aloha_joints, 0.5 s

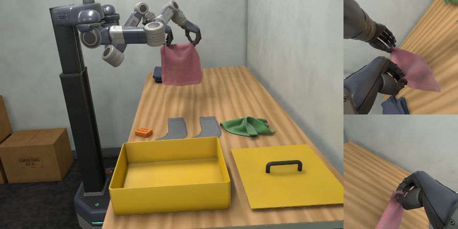R joints 6 90 -73 77 57 -80 71, 566 93 330, -1 26 -97, 100 5 0, 1, tips 17 43 122, 21 60 125, 4 58 124, -13 55 122, -28 57 109. L joints 103 -67 -133 118 -76 -99 -34, 410 94 331, 1 26 -97, -100 6 1, 1, tips 14 -42 122, 21 -59 126, 3 -56 125, -12 -52 121, -28 -54 109. Torso joints 625. Base. Camera 484 -1746 639, -4 93 -38, 100 1 -8
[1.802, -1.161, -2.316, 2.063, -1.325, -1.724, -0.595, 0.01, 0.014, -0.042, 0.122, 0.021, -0.059, 0.126, 0.003, -0.056, 0.125, -0.012, -0.052, 0.121, -0.028, -0.054, 0.109, 0.096, 1.570, -1.271, 1.342, 0.989, -1.391, 1.248, 0.01, 0.017, 0.043, 0.122, 0.021, 0.060, 0.125, 0.004, 0.058, 0.124, -0.013, 0.055, 0.122, -0.028, 0.057, 0.109, 0.625, 0.000, 0.000, 0.000]

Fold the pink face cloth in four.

[1.818, -1.156, -2.253, 2.118, -1.289, -1.689, -0.670, 0.00, 0.017, -0.055, 0.117, 0.020, -0.047, 0.122, 0.004, -0.052, 0.123, -0.013, -0.052, 0.121, -0.028, -0.054, 0.109, 0.029, 1.557, -1.291, 1.288, 0.958, -1.371, 1.270, 0.00, 0.017, 0.055, 0.117, 0.020, 0.049, 0.122, 0.004, 0.055, 0.123, -0.013, 0.056, 0.122, -0.028, 0.057, 0.109, 0.625, 0.000, 0.000, 0.000]
